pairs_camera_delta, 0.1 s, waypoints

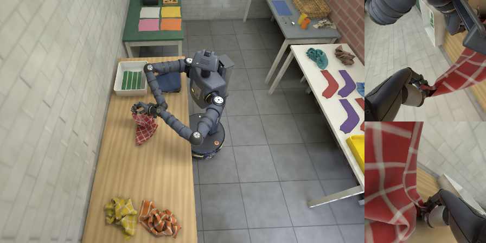R -294 -72 1701, -23 42 88, -89 -45 -2, 0, tips 15 48 121, 20 58 125, 3 56 124, -13 52 122, -28 54 110. L -351 -68 1433, -89 42 15, 32 84 -43, 0, tips 16 -48 120, 22 -59 126, 4 -54 124, -12 -51 122, -28 -53 109. Base. Camera 1423, -1 -53 -85

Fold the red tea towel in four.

R: position x=+2 y=-20 z=-24 rotation rx=-0.2 ry=+0.1 rz=+0.0 thumb thumb_x=+4 thumb_y=+20 thumb_z=-10 index index_x=+0 index_y=-16 index_z=-7 middle middle_x=+1 middle_y=-7 middle_z=-3 ring ring_x=+0 ring_y=-1 ring_z=+0 little little_x=+0 little_y=-1 little_z=+0 | L: position x=+0 y=-1 z=-19 rotation rx=+3.5 ry=-0.5 rz=-2.4 thumb thumb_x=+2 thumb_y=-19 thumb_z=-10 index index_x=-2 index_y=+20 index_z=-8 middle middle_x=+0 middle_y=+5 middle_z=-3 | base forward=+0 left=+0 turn_left=+0.0
